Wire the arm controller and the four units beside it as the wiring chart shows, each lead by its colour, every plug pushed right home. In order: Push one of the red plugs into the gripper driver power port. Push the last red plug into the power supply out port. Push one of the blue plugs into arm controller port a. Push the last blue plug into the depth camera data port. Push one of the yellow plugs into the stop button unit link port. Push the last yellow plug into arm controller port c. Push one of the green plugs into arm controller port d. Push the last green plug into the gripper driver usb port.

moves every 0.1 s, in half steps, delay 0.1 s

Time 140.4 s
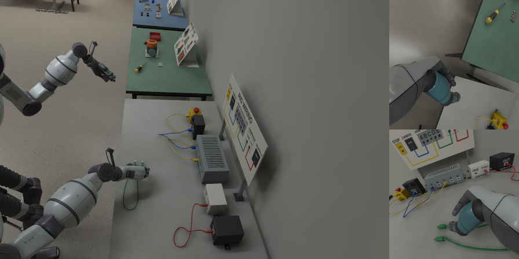C541 R466762459510568573599501485008t522538653i523579654m509554593e384715321 L397732620589537473523414455010t522464653i523420655m509446593e286755558

hold
R500502500
hold
hold
R500508523500498500500
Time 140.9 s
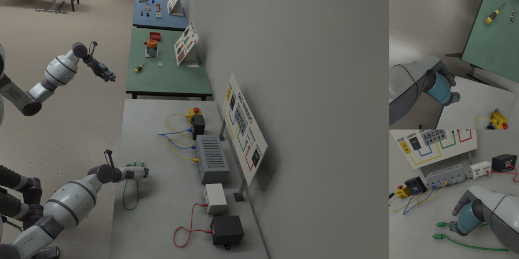C541 R467763459511568572599500485008t522538653i523579654m509554593e383715321 L397732620589537473523414455010t522464653i523420655m509446593e286755558

R499516548
R499522554
R500524544
R499524527
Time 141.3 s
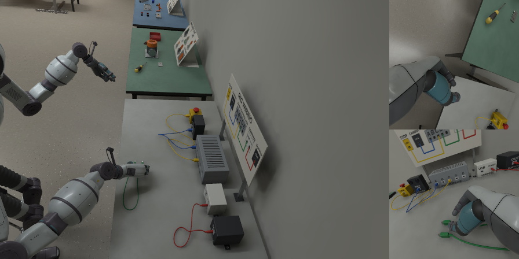C541 R466767469510568572599500486008t522538653i523579654m509554593e384725330 L397732620589537473523414455010t522464653i523420655m509446593e286755558

R499520512
R498514506e500504506
R499512502e501498502
hold
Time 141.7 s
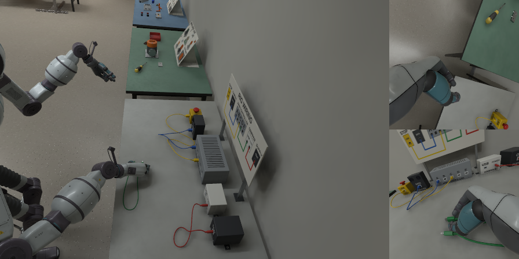C541 R466770471510568573599499486008t522538653i523579654m509554593e384726332 L397732620589537473523414455010t522464653i523420655m509446593e286754558

R500508500499500502500t498500501
hold
Rt497499500
Rt498506498i501493499m500500498
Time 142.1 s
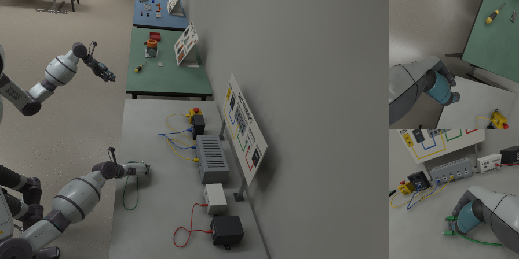C541 R466770471510568573599500487007t524539653i523579654m509554593e384726332 L397732620589537473523414455010t522464653i523420655m509446593e286754558

Rt499511497i502488497m500499496
R502504501t499518495i503483495
R504500501t499516495i502486495m500500496
Rt499515495i502486495m500500496
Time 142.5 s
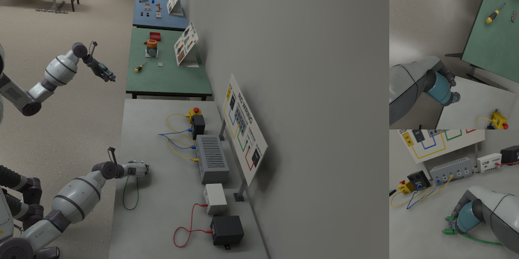C541 R466770471509568573599500487000t525545652i525571653m509553589e384726332 L397732620589537473523414455010t522464653i523420655m509446593e286754558

Rt499512496i502489496m500500496
Rt499505499i501495499m500500496
Rt498503499i500497499m500500496
Rm500500496
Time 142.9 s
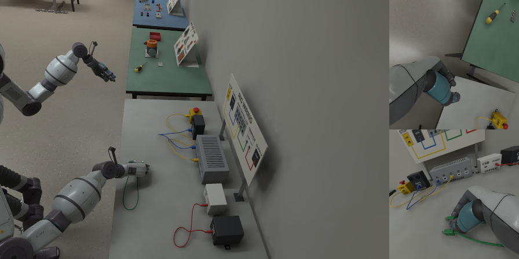C541 R466770471510568573599500487000t524546652i524572653m509554583e384726332 L397732620589537473523414455010t522464653i523420655m509446593e286754558

Rt499504499i501494499m500500497
Rm500501497
Rt499505498i501493498
Rt499508498i501491497m500502499
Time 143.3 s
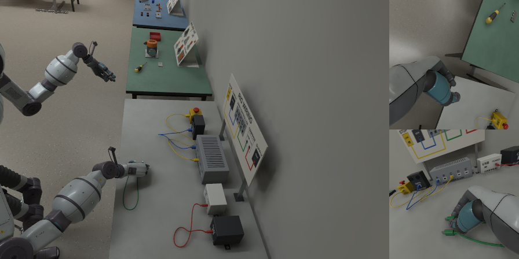C541 R467770471510568573599500486000t524545652i524572654m509554580e384726332 L397732620589537473523414455010t522464653i523420655m509446593e286754558

Rt499506499i501493498m500501499
Ri501494498
Rt499508497i501492497
Rt500510496i502489496
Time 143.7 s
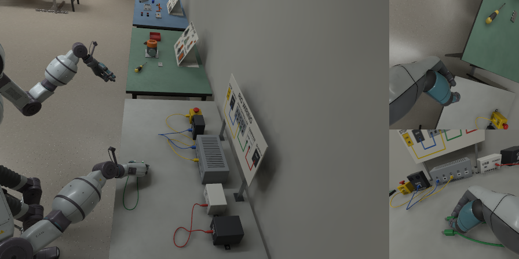C541 R466770471510568573599500486000t524546652i524572654m509556578e384726332 L397732620589537473523414455010t522464653i523420655m509446593e286754558

R500500500t499512495i502487495
R504490499t500510497i502489497
R508478500t499503499i501496499
R513464499507506506500
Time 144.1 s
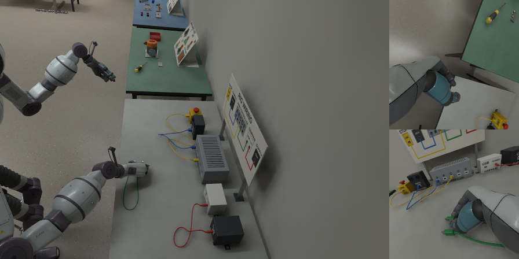C541 R467768471510568572599500486000t524545652i525571654m509556578e385725332 L397732620589537473523414455010t522464653i523420655m509446593e286754558

R517456499512512516500
R520452497515516521500t500505499
R522452496518520524500t500507498i500494498
R524456496520522524500t501509498i501492498
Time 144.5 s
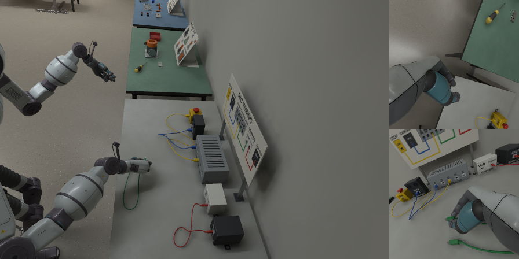C541 R471759471509562578596513477000t523545652i525571654m509556578e387725332 L397732620589537473523414455010t522464653i523420655m509446593e286754558

R526456495520520524500t501510497i502490497e514500508
R528456496518520524500t501511497i502488496e518498509
R533458495518522524500t501513496i502487495e517502513
R535462495520522524500t501514496i502486495
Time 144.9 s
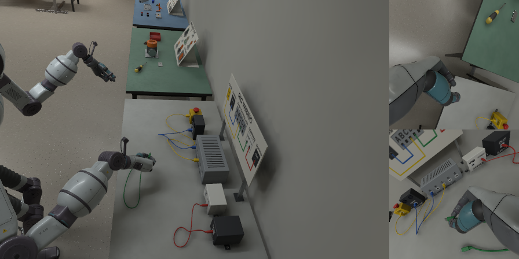C541 R478748470513551585586538465000t524546652i525571654m509556578e390725335 L397732620589537473523414455010t522464653i523420655m509446593e286755558

R537468494520520524500
R541472495518520526500t501514495i502486495
R545474494518520526500
R547482495518522524500
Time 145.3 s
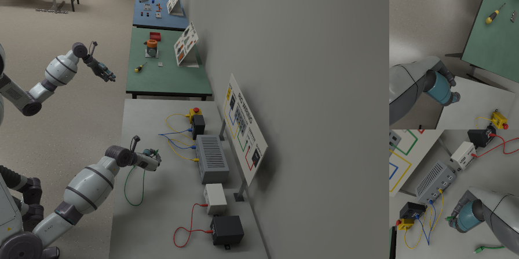C541 R486742469517542589573556460000t524546652i524571654m509556578e393727339 L397732620589537473523414455010t522464653i523420655m509446593e286755558

R550490493520522524500
R552498494520520524500e514512531
R551502496518520524500e513512533
R551510496518522524500e512518537
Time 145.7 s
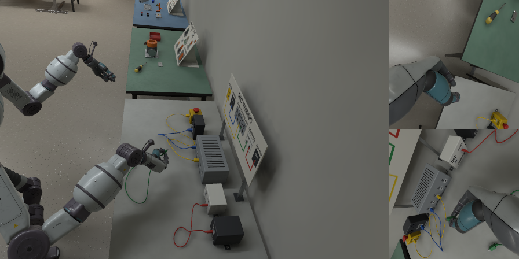C541 R497740468524532592554574460000t524546652i524571654m509556578e396730346 L397732620589537473523414455010t522464653i523420655m509446593e286754558

R549518497518522524500e509522540
R548522499518522524500e509522542
R546520501520522524500e509520542
R544528500520522524500
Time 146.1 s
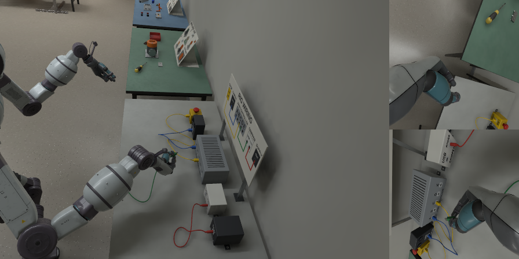C541 R508743467534524591533588464000t524546652i524571654m509556578e398735355 L397732620589537473523414455010t522464653i523420655m509446593e286754558

R543530502518522524500
R541532503518522524500
R541532503520522524500t502514496
R539536503519522526500
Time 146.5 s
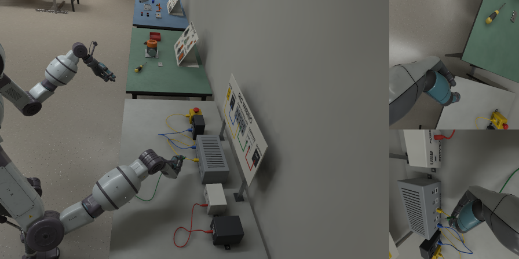C541 R518749468545518588511596475000t524546652i524571654m509556578e399739365 L397732620589537473523414455010t522464653i523420655m509446593e286755558

R539536503518522526500
R536536504518522524500
R534538506518522524500
R527532506515518519500
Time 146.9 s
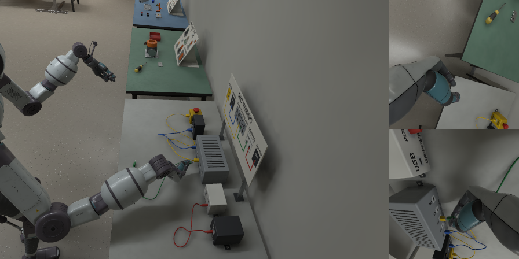C541 R527758468557515581487599491000t524546653i524571654m509556578e401742375 L397732620589537473523414455010t522464653i523420655m509446593e286755558

R522524504512514516500e507502525
R514516502507510510500
R506506500t502509497i502491497
R502504501t502507498i501492498
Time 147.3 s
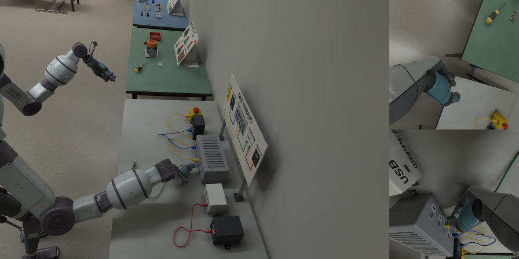C541 R531762469561514578479598499000t524546653i524571654m509556578e402743379 L397732620589537473523414455010t522464653i523420655m509446593e286754558

R502500501500500500500t501504499i500495499
hold
Ri501494498
Rt500507498i501493498
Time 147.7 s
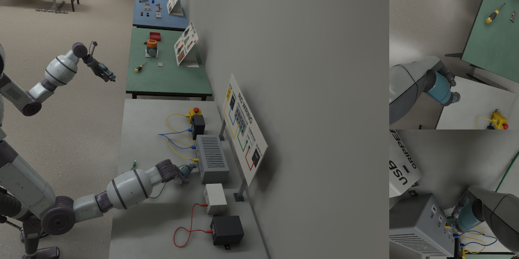C541 R531762469561514578478598499000t525545653i524572655m509556578e402743380 L397732620589537473523414455010t522464653i523420655m509446593e286755558

hold
hold
R508506500497504489500
R516512501493508479500
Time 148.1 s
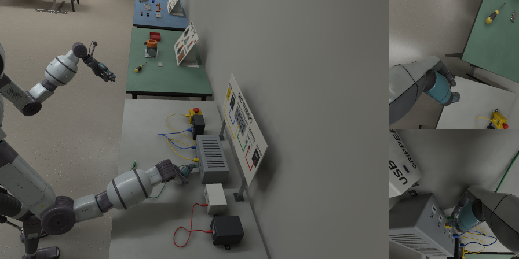C541 R532762469562513577482598498000t524545653i524571655m509556578e402743380 L397732620589537473523414455010t522464653i523420655m509446593e286754558

R512512501496506484500t501508498i501492498
R504504499t501509497i501490497
Rt501507498i501492497
hold
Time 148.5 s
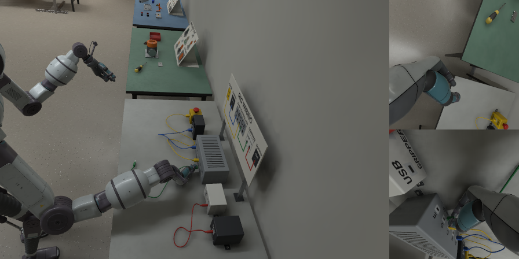C541 R534764469565510575488599497000t524546653i524571655m509556578e400744380 L397732620589537473523414455010t522464653i523420655m509446593e286755558

Ri501493498
hold
R502500501
R502500501499500502500
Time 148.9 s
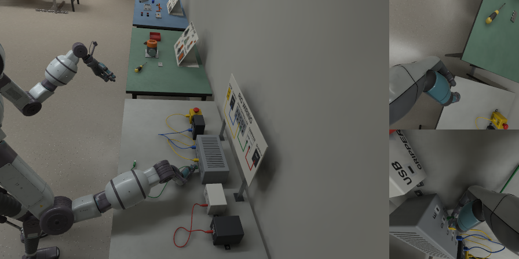C541 R534764469565510575488599497000t525546653i524571655m509556578e400744380 L397732620589537473523414455010t522464653i523420655m509446593e286755558

R502502501
R506502502
R508502502
R508500500
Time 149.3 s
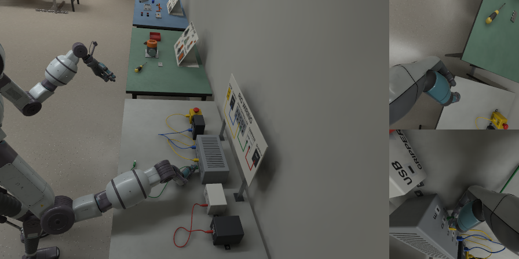C541 R535764469565510575488599497000t525546653i524571655m509556578e401744381 L397732620589537473523414455010t522464653i523420655m509446593e286755558

R506500500
R506498502
Rt501508498i501491497
R504500501t502510497i502489496
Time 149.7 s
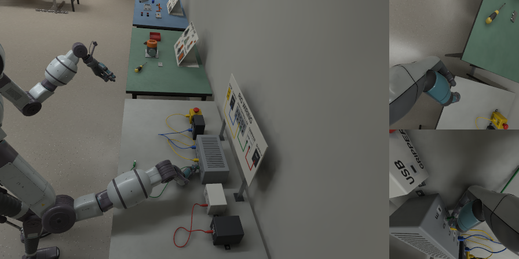C541 R535764469565511575488599497000t524546653i524571655m509556578e402744382 L397732620589537473523414455010t522464653i523420655m509446593e286755558

Rt502512496i502487495
Rt502514496i502486495
Rt502515495i503485495
Rt502519493i503481493
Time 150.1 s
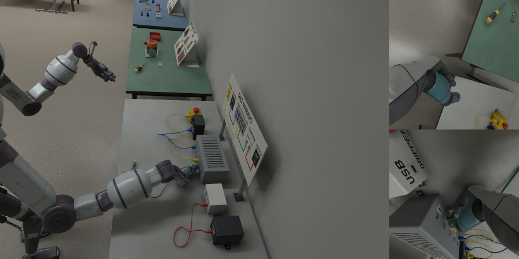C541 R536764469565511575488599497000t524546653i524571654m509556578e402744382 L397732620589537473523414455010t522464653i523420655m509446593e286755558

R505500504502500501500t503523491i504476490
R509500507504500501500t503524490i504475489
R512498508504500501500
R515498506t503523491i501474488
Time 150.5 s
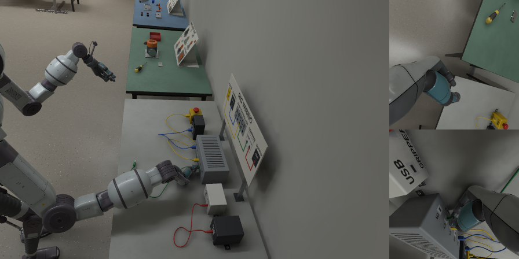C541 R536764470565510576487599498000t525548652i535571655m509556578e402744383 L397732620589537473523414455010t522464653i523420655m509446593e286755558

R517496505502500499500i490473487
R512498510504500499500t503516493i492484492
R506498516i500480491
R505496520
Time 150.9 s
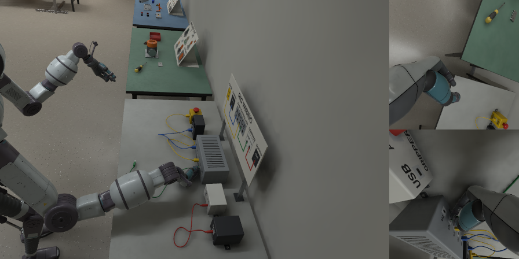C541 R539764467566510575486599500000t512553649i525566653m509556578e404743383 L398732619589537473523414455010t522464653i523420655m509446593e286755558

R504496522i504480491
hold
hold
hold
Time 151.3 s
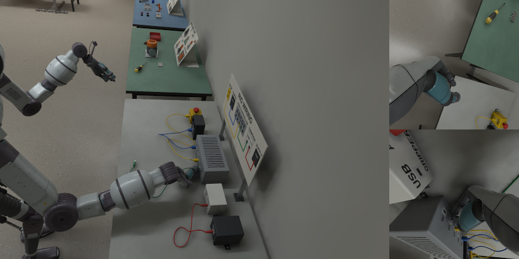C541 R539764468566510575486599499000t514554649i527566653m509556578e404742383 L397732619589537473523414455010t522464653i523420655m509446593e286755558

R502498507t508514495i501484493
R499498496t503505499i500495498
R500500494t500499500i500500499
R499500498i500501500
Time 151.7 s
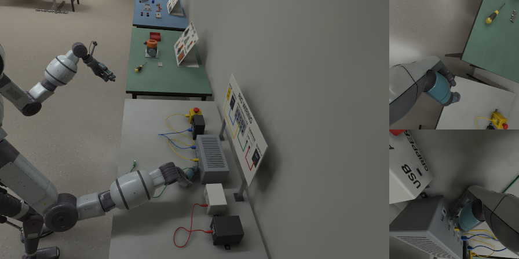C541 R539764468565509575486599500000t513553650i527567653m509556578e403743383 L397732620589537473523414455010t522464653i523420655m509446593e286754558

R496502499t501499500
R494502500i500501500
R489502503t501497500i500503500
R485502508t502490501i498509500m500498504
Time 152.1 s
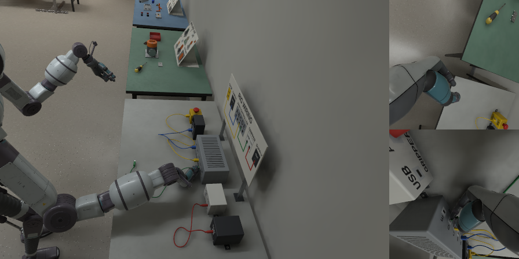C541 R538764467565509575486599500000t514551650i527568653m509556578e402743382 L397732620589537473523414455010t522464653i523420655m509446593e286754558

R486502513t505488502i498514501m500499507e493502496
R489504516t505490502i497516502m500500508e496502499
Rt504494502i496516502m500500508
R496512507i495514502m499500507
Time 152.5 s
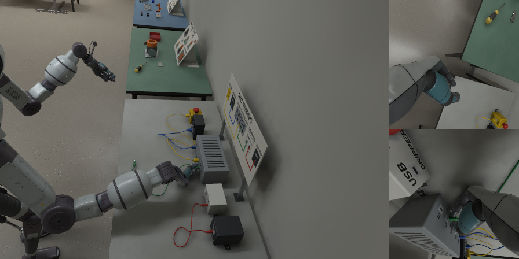C541 R536762469565509575487599500005t519539652i526575653m509554586e402743381 L397732620589537473523414455010t522464653i523420655m509446593e286754558

Rt502498501i495514502
R496514505i495513501m500500503
hold
hold
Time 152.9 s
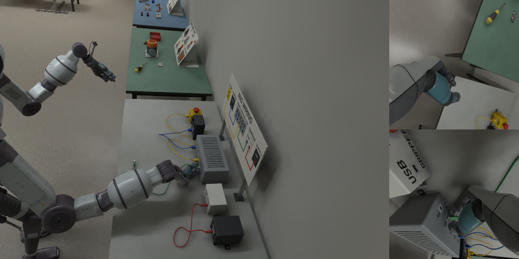C541 R536762469565509576487599499011t521536653i523581655m509554592e402743382 L397732620589537473523414455010t522464653i523420655m509446593e286754558

R497516503504500501500
hold
R499514502496500507500
R500512500490500512500
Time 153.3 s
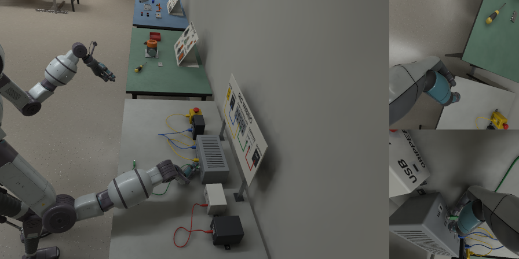C541 R536762469564511576486599498011t521536653i523581655m509554593e404742382 L397732620589537473523414455010t522464653i523420655m509446593e286754558

R502512501487502515500i497508500
R503510503485502515500i497506500
R503510505488500511500
R502508507491500508500i497504500
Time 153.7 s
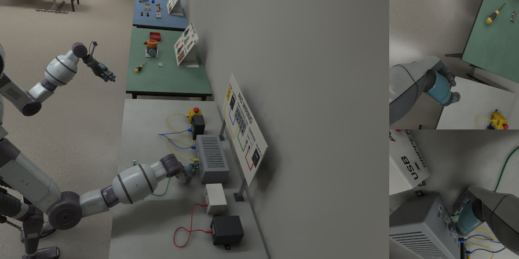C541 R537763470563526573475596487013t521536653i522585655m509554593e409738384 L397732620589537473523414455010t522464653i523420655m509446593e286754558

R503506511i498502500
R504504516
R503504511i498501500
R502504507i498500500
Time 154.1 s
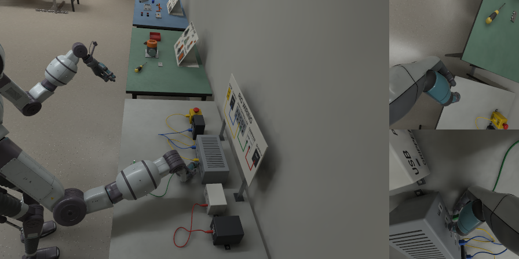C541 R537764472562529573474595485013t521536653i522585655m509554593e411737387 L397732620589537473523414455010t522464653i523420655m509446593e286754558

Ri498499500
Ri498499500
Ri498498500
hold
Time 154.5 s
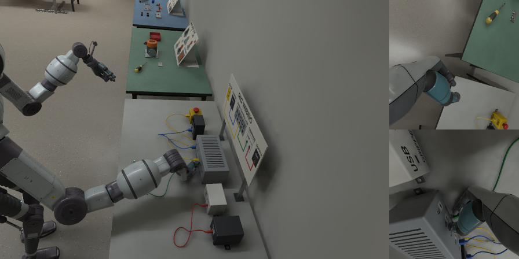C541 R537764473562529573474595485012t521536653i523583656m509554593e411737387 L397732620589537473523414455010t522464653i523420655m509446593e286754558

R499500498499500502500t500501500i500496499
R493496494494500505500t500505500i501493499
R489490487489500509500i501493500e508496509
R481482474481500515500t500504500i501495500e506500523
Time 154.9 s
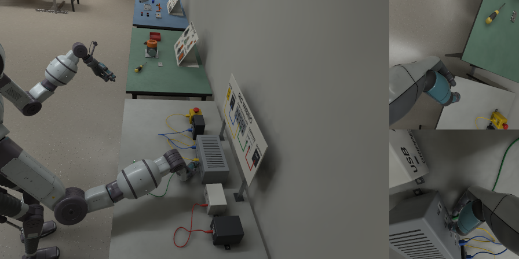C541 R536764472561532572471594482006t521539653i523578655m509554593e412737387 L397732620589537473523414455010t522464653i523420655m509446593e286754558

R472476467476500518500t500504500i501495500e504502530
R475468472476496512500t500504500i501494500e506500531
R483466480474490503500t500504500e510496524
R485460485471486498500t500504500i501494500e519484507
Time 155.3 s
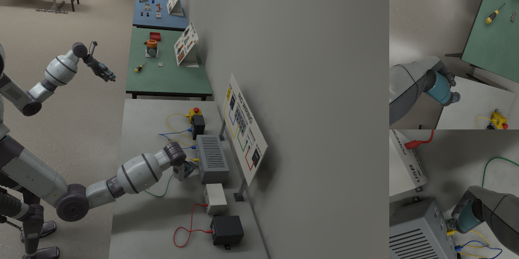C541 R531757465556550566464586464000t522544653i525570655m509554593e413737393 L397732620589537473523414455010t522464653i523420655m509446593e286754558

R485454485468484497500t500504500i501494500
R484448483466484496500t500505500i500496500
R480452482465484498500t500505500
R478452483465482498500t500506498i501492498m500500499
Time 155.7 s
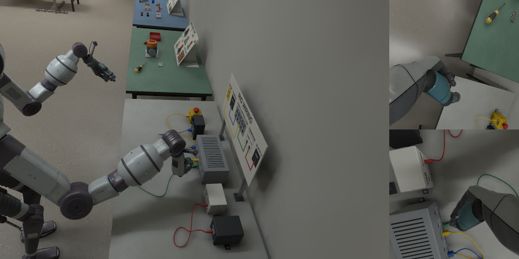C541 R527748461550564558472575441000t522549654i525566655m509554593e418731390 L397732620589537473523414455010t522464653i523420655m509446593e286754558

R476454483465482498500t500505499i501495499m500500496
R471460483466482496500t500503499i500498499m500500497
R466470482466482496500i500497499m500500498
R465496486466484496500t500502499i500501500m500500501e510480472
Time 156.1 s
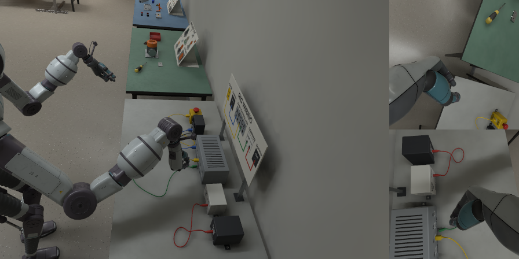C541 R520740456545577546483558420000t521548654i525564655m509554590e422725385 L397732620589537473523414455010t522464653i523420655m509446593e286754558

R467522491466484496500m500500502
R473542494465482498500
R480548496465482498500
R485550500468484497500t500504499m500500501
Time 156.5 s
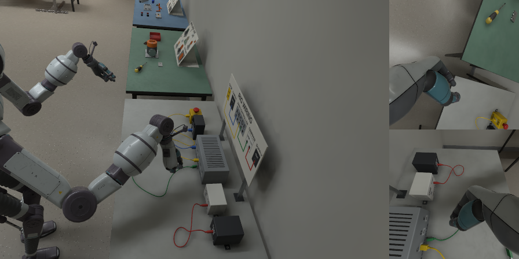C541 R514747454542586531495536407000t521547654i525564655m509554592e423723381 L397732620589537473523414455010t522464653i523420655m509446593e286754558

R489552501468484497500
R489554501466484496500
R492552500468484497500t500503499e506494502
R492546500474486497500
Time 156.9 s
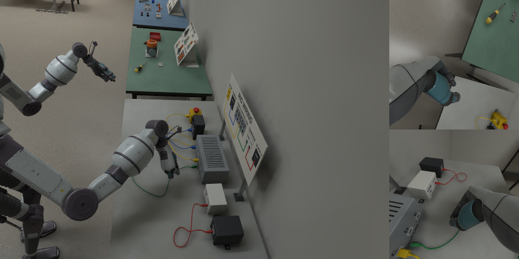C541 R512757453541590516506514401000t521547654i525564655m509554592e424723382 L397732620589537473523414455010t522464653i523420655m509446593e286754558

R496536499478488496500
R496534501486492498500
R498532501
R498530499
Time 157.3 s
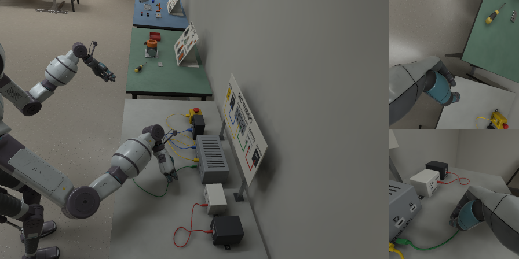C541 R511765453542591506514501401000t521547654i525563655m509554592e423724382 L397732620589537473523414455010t522464653i523420655m509446593e286754558

R500524500500500500500
R500518500
R500516500
R500516500t500506498i501499499m500500499
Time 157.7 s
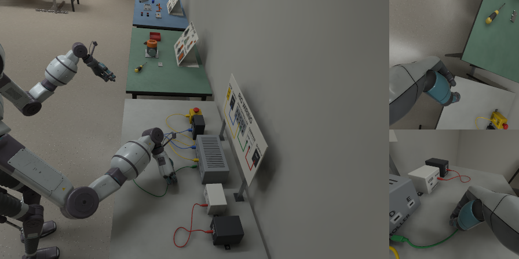C541 R511769453542591506514501401000t522548653i525564655m509554592e422725383 L397732620589537473523414455010t522464653i523420655m509446593e286754558

Rt500510497i502495498m500500497
Rt500513495i502492496m500500496
Ri502492496m500500496
Rt500513495i501491496m500500496
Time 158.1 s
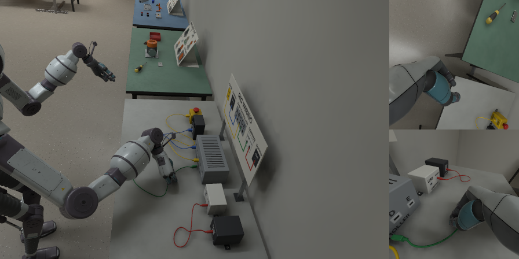C541 R511769453542590507514501401000t522548653i527562654m509554589e422725383 L397732620589537473523414455010t522464653i523420655m509446593e286754558

Rt500517493i502488494m500500497
R491510495t500519492i502487493m500500497e500498492
R472504488t501525488i503480489m500500497
R459500484t499519491i499484492m500500496
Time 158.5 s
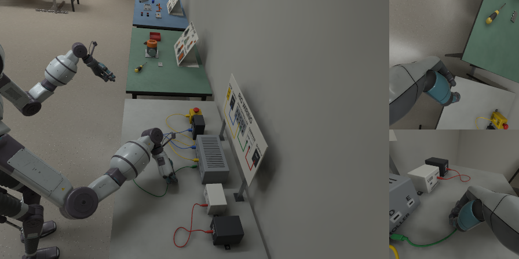C541 R508769452542591507514501401000t523552651i528564654m509554584e421725380 L397733620589537473523414455010t522464653i523420655m509446593e286755558

R452500484t499510495i501490496m500500496
R452500484t500504499i500492498m500500496
R454500485t502510497i495487495m500501497e495492467
R456500487t503488504i495507502m500500513e518460457
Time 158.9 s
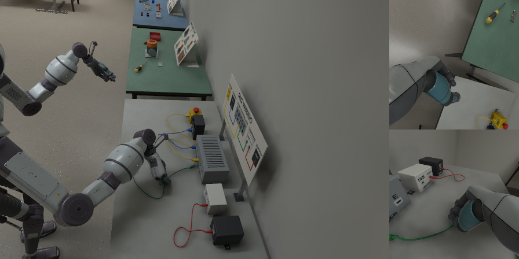C541 R498769449542590507514501401000t517554650i530561654m509555579e418726374 L397732620589537473523414455010t522464653i523420655m509446593e286755558

R454502487t504492503i496504501e532440455
R452502484t503494503i495502500e531438459
R452502484i498497499e525446465
R464494488t499501500e524450476
